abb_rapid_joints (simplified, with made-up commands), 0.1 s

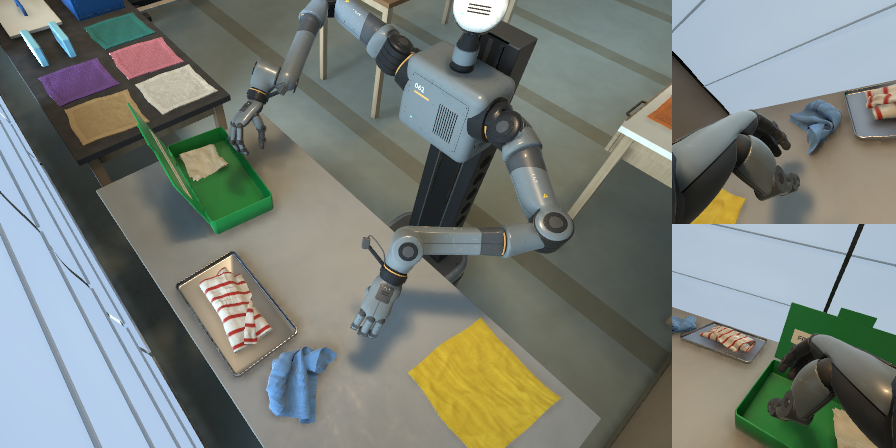R joints 103 105 -115 123 81 -21 54, 585 -298 216, 14 42 -90, 99 -3 14, 40, tips 17 19 124, 26 75 124, 6 75 124, -15 75 121. L joints 44 70 -50 106 38 -66 88, 667 300 130, 17 -15 -97, -85 -52 -7, 36, tips 17 -20 123, 26 -72 124, 6 -73 124, -15 -73 121. Torso joints 632. Base. Camera 1023 589 1106, -40 -45 -80, -77 64 3
T_ROB_R: MoveAbsJ [103.2,105.1,-114.6,123.5,80.9,-20.9,54.5], v10, fine, tool0;
T_ROB_R: g_MoveTo 40.1;
T_ROB_R: Set_thumb [17.1,18.6,123.5];
T_ROB_R: Set_index [26.1,75.0,124.4];
T_ROB_R: Set_middle [5.6,75.2,124.3];
T_ROB_R: Set_ring [-15.1,75.5,121.0];
T_ROB_L: MoveAbsJ [43.7,69.9,-50.3,106.2,37.8,-65.8,88.3], v10, fine, tool0;
T_ROB_L: g_MoveTo 35.7;
T_ROB_L: Set_thumb [16.8,-20.4,123.4];
T_ROB_L: Set_index [25.9,-72.5,124.3];
T_ROB_L: Set_middle [5.6,-72.6,124.3];
T_ROB_L: Set_ring [-14.9,-73.1,120.8];
Set_torso [632.1];
Set_base [0.0,0.0,0.0];

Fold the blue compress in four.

T_ROB_R: MoveAbsJ [102.6,104.1,-113.7,124.2,87.3,-17.9,52.4], v150, fine, tool0;
T_ROB_R: g_MoveTo 40.4;
T_ROB_R: Set_thumb [17.1,18.3,123.5];
T_ROB_R: Set_index [26.3,75.1,124.4];
T_ROB_R: Set_middle [5.6,75.3,124.3];
T_ROB_R: Set_ring [-15.3,75.5,121.0];
T_ROB_L: MoveAbsJ [44.7,66.2,-50.6,102.6,35.8,-68.5,93.0], v150, fine, tool0;
T_ROB_L: g_MoveTo 35.5;
T_ROB_L: Set_thumb [17.0,-20.6,123.0];
T_ROB_L: Set_index [25.5,-72.6,124.2];
T_ROB_L: Set_middle [5.6,-72.7,124.2];
T_ROB_L: Set_ring [-14.5,-73.2,120.7];
Set_base [-0.2,0.0,0.0];
